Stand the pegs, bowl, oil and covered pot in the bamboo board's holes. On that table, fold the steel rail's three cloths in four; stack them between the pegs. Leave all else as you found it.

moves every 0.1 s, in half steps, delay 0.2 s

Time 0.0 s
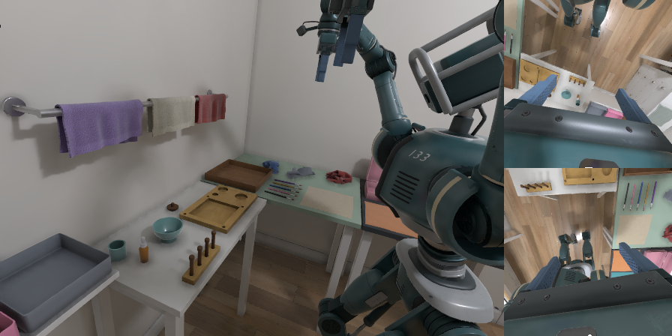C520 R556499465500600500520500598110e616479494 L545490386500600500482500402110e585471333

hold
B503501499
B511502496
B522504493
B534506489
B544508485
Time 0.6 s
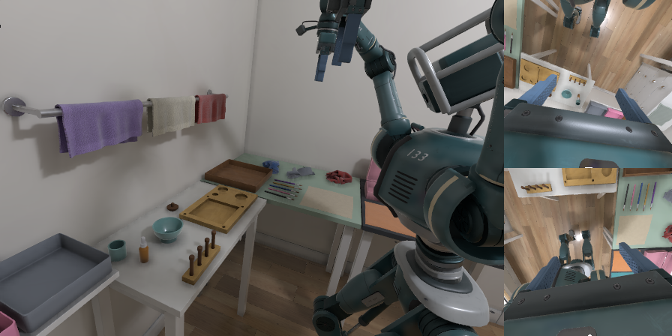C520 R554499466499600500521500598110e615479494 L543489386500600500481500402110e583471333

B552510482
B558511480
B563511479
B567512478
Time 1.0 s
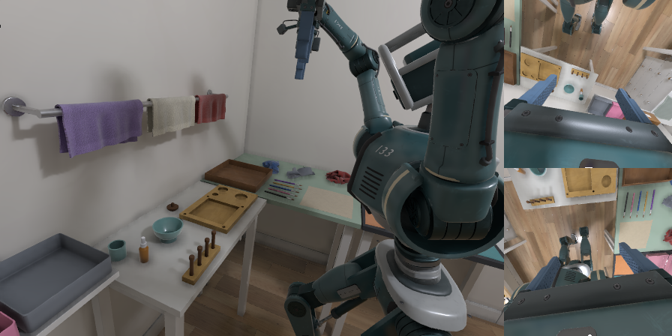C520 R538499470500600500525500597110e602479495 L523490391500600500476500403110e564471336

B568512477
B567512477
B564511478
B559511480
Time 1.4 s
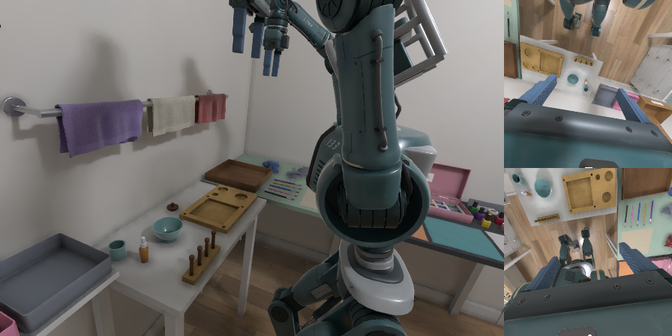C520 R514499477500600500531500595110e580479498 L494490399500600500470500405110e532471341

B553510482
B544508485
B535506488
B524504492
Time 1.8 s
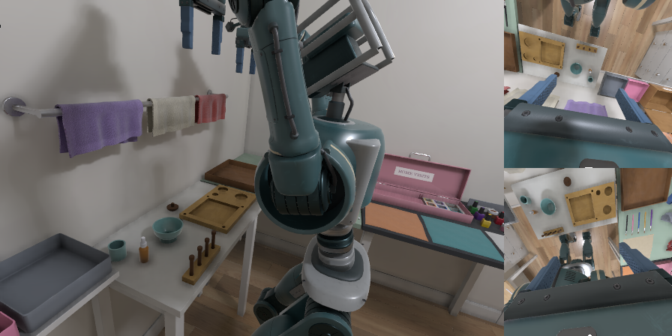C520 R494499484500600500537500593110e561479502 L469490408501600500465500406110e503471348

B513503496
hold
hold
hold
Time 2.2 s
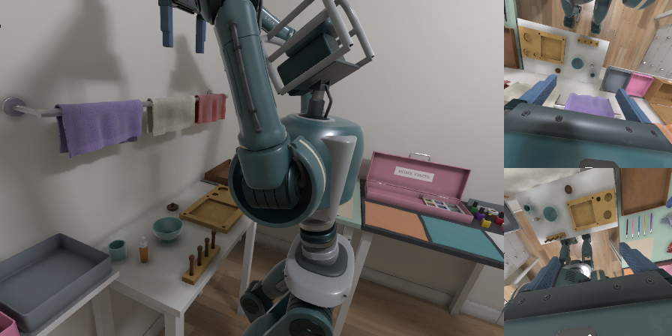C520 R486499488500600500539500592110e552479504 L460490412501600500463500407110e490471352

hold
hold
hold
hold
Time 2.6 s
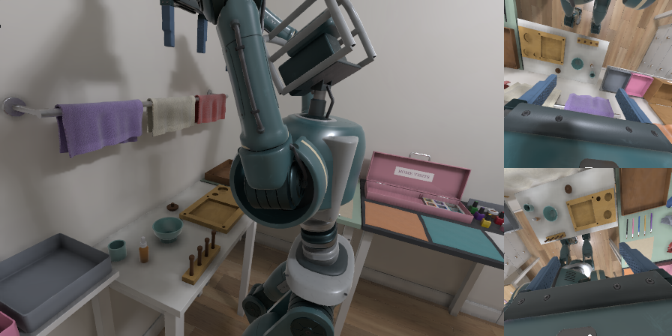C520 R487499487500600500538500592110e552479504 L461490411500600500463500407110e491471352

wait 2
R500504500 L500504500
R500518500e500518500 L500518500e500518500
R500534500e500536500 L500534500e500536500
R500546500e500546500 L500546500e500546500
